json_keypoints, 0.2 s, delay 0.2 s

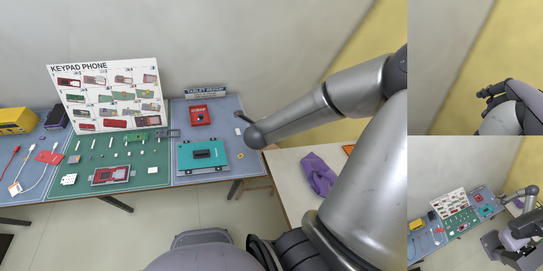R 478 -286 982, 52 -18 -84, 30 -88 38, 61, tips 13 -11 103, 13 88 104, 5 37 62, -8 34 55. Base. Camera 122 -10 1441, 57 -6 -82, -11 -99 0
{"arm": {"points": [415.3, -264.1, 1082.0, 465.2, -250.2, 966.5, 489.8, -320.8, 996.8], "thumb": [12.6, -10.7, 103.1], "index": [13.1, 88.2, 104.1], "middle": [5.1, 36.9, 61.9], "ring": [-8.0, 33.9, 55.3]}, "base": [0.0, 0.0, 0.000]}

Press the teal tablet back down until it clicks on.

{"arm": {"points": [414.8, -277.0, 1079.9, 467.2, -264.7, 965.2, 492.6, -334.2, 998.0], "thumb": [12.6, -11.0, 103.6], "index": [13.1, 89.3, 104.1], "middle": [5.1, 36.8, 61.5], "ring": [-8.0, 33.9, 55.4]}, "base": [0.0, -0.1, 0.000]}
